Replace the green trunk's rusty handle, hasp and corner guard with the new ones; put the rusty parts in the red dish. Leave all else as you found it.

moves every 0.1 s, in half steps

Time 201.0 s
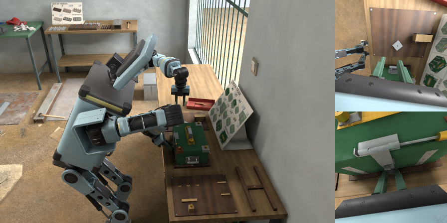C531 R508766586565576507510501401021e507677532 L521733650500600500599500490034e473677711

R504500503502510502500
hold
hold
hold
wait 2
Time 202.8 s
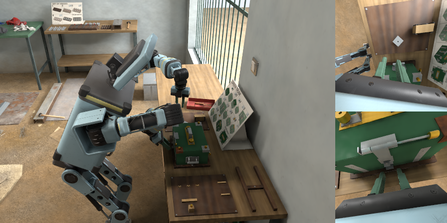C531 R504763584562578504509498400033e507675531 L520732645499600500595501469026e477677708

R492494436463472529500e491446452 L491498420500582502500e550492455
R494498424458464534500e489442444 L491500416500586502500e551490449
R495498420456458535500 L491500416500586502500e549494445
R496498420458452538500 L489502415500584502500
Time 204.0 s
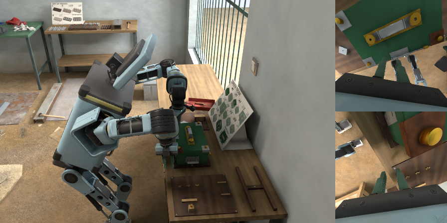C531 R505760536511597478599488497028e497659488 L513735592497600502442500418026e503678666

R523496433497422522500e463532403 L496512422498576500500
R525496433499424518500e456532408 L498512427496574499500
R529498432502426514500e448538409 L499514427496570499500
R531498430504426513500e441538414 L499514431498564498500
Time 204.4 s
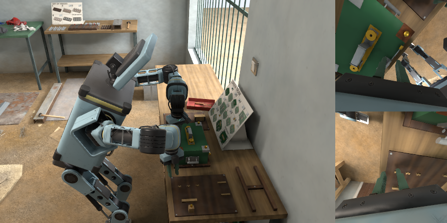C531 R511759521509598482586501551028e487666467 L513738575498600502408499461026e506681651

R534498426504428513500e436544417 L499510445498552498500
R534496424504432511500e436544429 L500506462498538498500
R533498420506436511500e437544439 L501506478498524500500
R536496417507438509500e437540448
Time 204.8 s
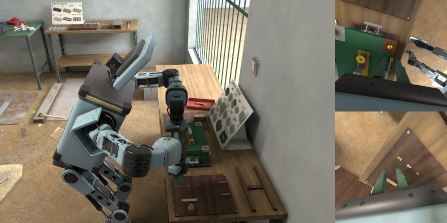C531 R518758505507599491550505587028e472676451 L513740566500600501400500491026e507683642

R536498413507440509500e449538462 L500500498
R535500410507440509500
R534496414507444509500
R527498429505454507500e484518487
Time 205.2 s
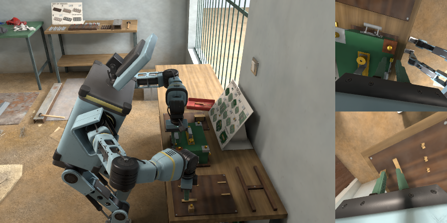C531 R525758485502600498508501600028e463682445 L513740565500600500400500492026e507683642

R520498453504468503500e489514492
R510500477502484500500e496506497
Re500500500
R500500502
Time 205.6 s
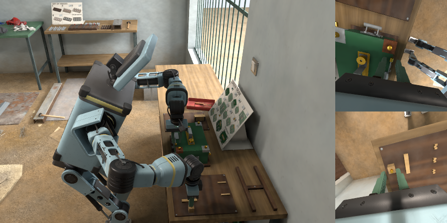C531 R528758479501600501493499600028e461684444 L513740565500600500400500492026e507683642

R500500502500500500500
hold
R500500500
L500506500
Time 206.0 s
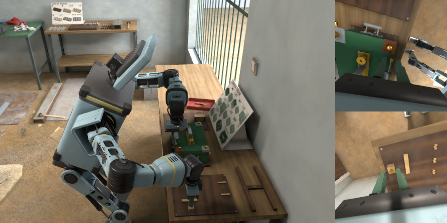C531 R528758479501600501493499600028e461684444 L513740565500600500400500492026e507683642

L498518500
L496526499
L496526497
L498520498
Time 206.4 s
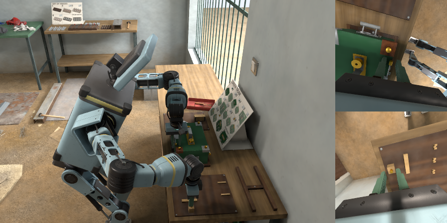C531 R528758479501600501493499600028e461684444 L512745565500600501400500492026e507686642

L500510500
hold
L500500500500502500474
L500500500
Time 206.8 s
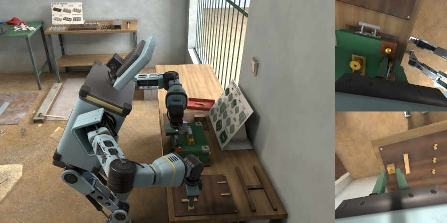C531 R528758479501600501493499600028e461684444 L512746565500600500400500492012e507686642

hold
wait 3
L500500502
L501498506
L501498508
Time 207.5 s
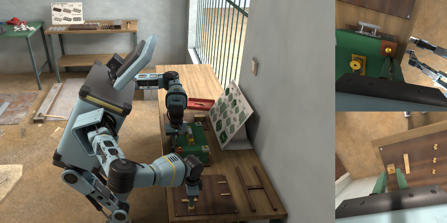C531 R528758479501600501493499600028e461684444 L512746566500600500400500492009e507686642

L500500510
L498500512
L498500512
L498500510
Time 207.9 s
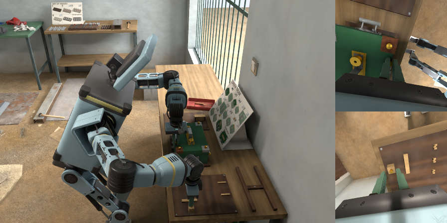C531 R528758479501600501493499600028e461684444 L512746568500600500400500492009e507686645

L500500510
L500500510
L500500512
L498500512
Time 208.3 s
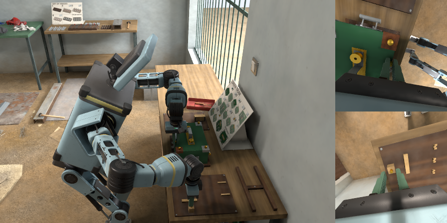C531 R528758479501600501493499600028e461684444 L512746570500600500400500492009e507686647

L498500510
L498500510
L500500510
L500500510
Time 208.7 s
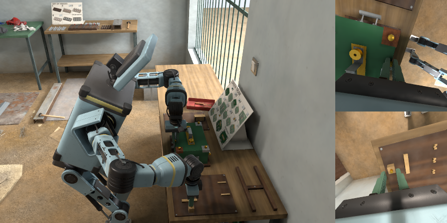C531 R528758479501600501493499600028e461684444 L512746573500600500400500492009e507686649

L498500510
L498500512
L498500512
L498500510
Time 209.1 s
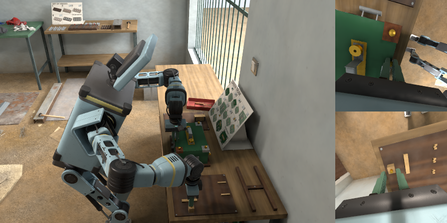C531 R528758479501600501493499600028e461684444 L511746575500600500400500492009e507686652

L500500510
L500500510
hold
hold
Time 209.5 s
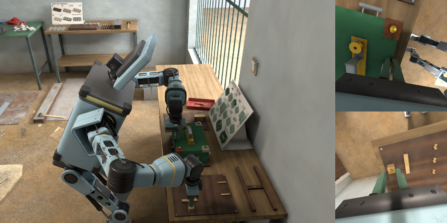C531 R528758479501600501493499600028e461684444 L511745577500600500400500492009e507686654

hold
R500514500500500502500 L500500502500498500514
R500528500498500502500
R500532500
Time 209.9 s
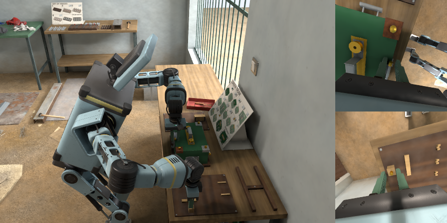C531 R528761479500600500493500600028e463685444 L511745577500600500400500492022e507686654

R500524500
R500514500 L500500500
R500504500500500500472 L500496502
L501478508
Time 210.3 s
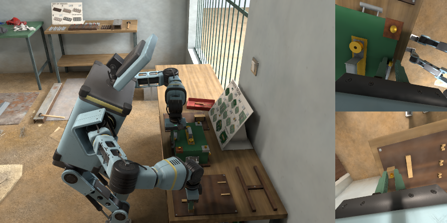C531 R528764479500600500493500600011e463686445 L511745577500600500400500492023e507686654

L502458523
L504458551498500498500
L507470582
L509478599498500500500e472488597
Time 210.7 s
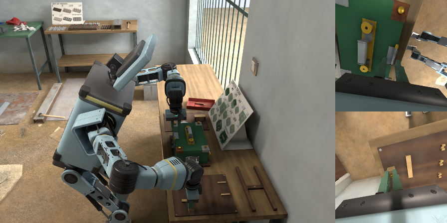C531 R528764479500600500493500600008e463686445 L513737591501600499400501492023e504682665

L510482603e464486600
L508486603
L506490602
L508494603
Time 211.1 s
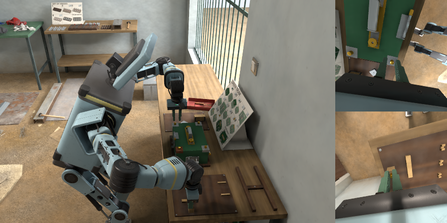C531 R528764479500600500493500600008e464685445 L515734613501600499400501492023e496681686

L508494603
L508496603502500502500
L508498603
L508498605
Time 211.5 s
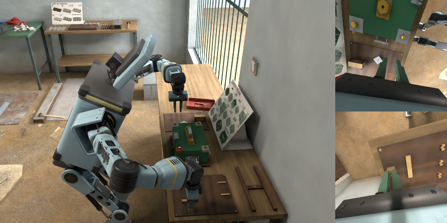C531 R528764479500600500493500600008e463685445 L517733635501600499400500492023e483683703

L508498605e436502557
L510496601502500500500
L509496595
L508494578
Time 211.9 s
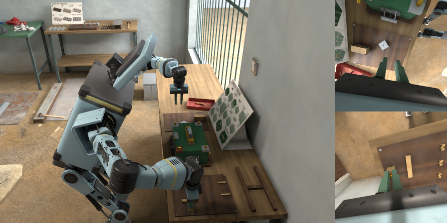C531 R528764479500600500493500600008e463685445 L519733657501600499400500492023e470684714

L505498558
L503498529
hold
hold
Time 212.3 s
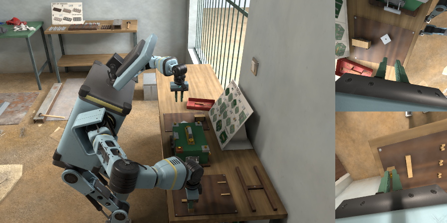C531 R528764479500600500493500600008e463685445 L520732662501600500400500492023e465685717

hold
R500484500
R500468500
R502458502
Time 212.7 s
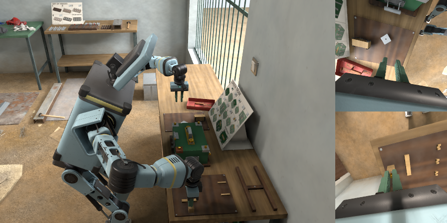C531 R528759479500600500493500600008e463684444 L520732662501600500400501492023e466685717

R501456506
R497456532498500500500
R494462562494500499500
R488472585492500499500
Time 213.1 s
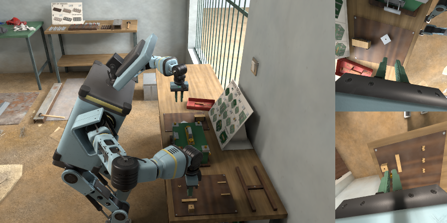C531 R527751488501600497493503600008e464682445 L520732662501600500400501492023e466685717

R483480594492500499500e544476529
R476486597494500499500e547476534
R468488598496500501500e549476538
R464490598e548482540
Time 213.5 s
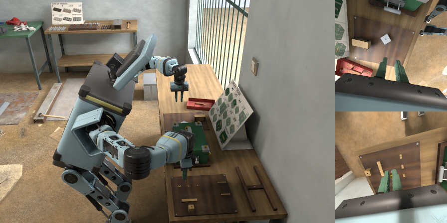C531 R521747510501600492493508599008e474677453 L520732662500600500400500492023e466685717

R463490595500500502500e548482544
R457494594e549482550
R455496594502500502500e547484550
R457498594504500503500e548488556
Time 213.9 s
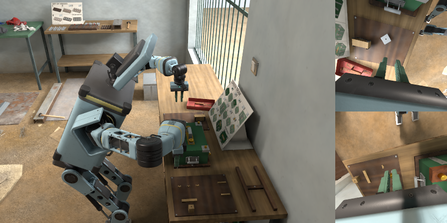C531 R512746530500600492493508599008e485673463 L520732662501600500400501492023e466685717

R460500597506500503500e548488564
R466500600506498503500
R472500601506500503500
R480502602506500501500
